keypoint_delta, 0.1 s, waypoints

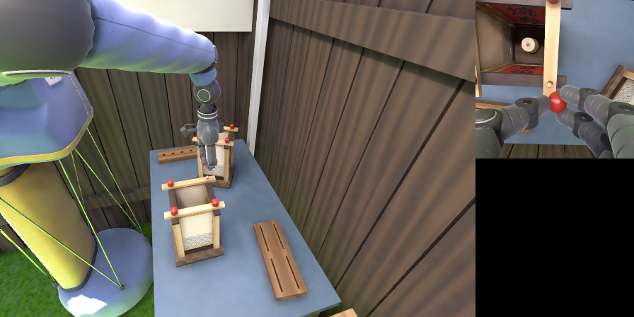R -77 514 660, -1 100 2, -29 -2 96, 8, tips 0 -17 176, 15 15 178, -15 13 178. Base. Camera 1626, 3 60 80, 100 -5 0

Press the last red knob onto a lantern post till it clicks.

R495523489497500505502500490t500511495i500489496m500494498 B500500500
